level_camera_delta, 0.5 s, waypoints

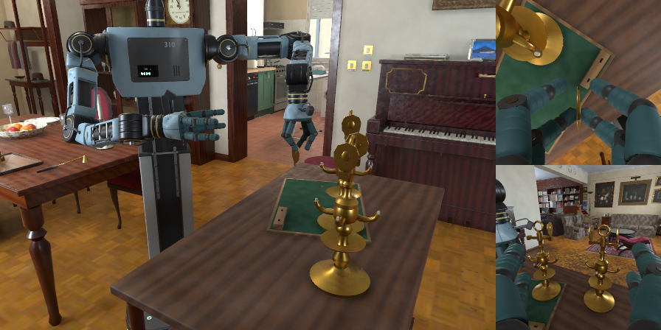R -78 191 885, 100 -6 -5, -5 0 -100, 112, tips 19 -66 131, 19 66 131, -19 66 131, -19 -66 131. L 161 305 1085, 4 99 -14, -95 0 -31, 24, tips 19 20 131, 19 -20 131, -19 -7 129, -19 8 129. Base. Camera 570, 0 32 95, 100 0 0

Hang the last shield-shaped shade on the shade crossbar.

R500500500500500500500t500500500i500500500m500500500r500500500 L576363501501427500501t500500500i500500500m500511494r500489495 B500500500
